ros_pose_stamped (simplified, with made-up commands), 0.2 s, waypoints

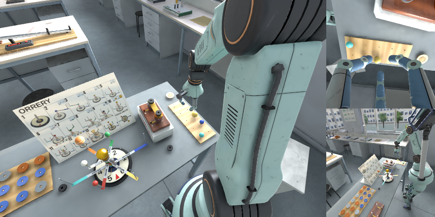R 347 -200 1000, 0 1 -100, 92 -40 -1, 44, tips 0 -30 147, 26 15 147, -26 15 147. Base. Camera 34 168 1540, 52 -35 -78, -55 -84 0
pose: {position: {x: 0.3470, y: -0.2003, z: 1.0001}, orientation: {x: -0.836, y: -0.549, z: 0.000, w: 0.004}}
gripper: {position: 0.0441}
thumb: {thumb_x: 0.0000, thumb_y: -0.0301, thumb_z: 0.1465}
index: {index_x: 0.0261, index_y: 0.0149, index_z: 0.1468}
middle: {middle_x: -0.0262, middle_y: 0.0147, middle_z: 0.1468}
base: {forward: 0.0000, left: 0.0000, turn_left: 0.000}

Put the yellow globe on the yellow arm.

pose: {position: {x: 0.3401, y: -0.2401, z: 0.9651}, orientation: {x: -0.843, y: -0.538, z: 0.002, w: -0.002}}
gripper: {position: 0.0434}
thumb: {thumb_x: 0.0000, thumb_y: -0.0304, thumb_z: 0.1468}
index: {index_x: 0.0260, index_y: 0.0148, index_z: 0.1469}
middle: {middle_x: -0.0254, middle_y: 0.0148, middle_z: 0.1460}
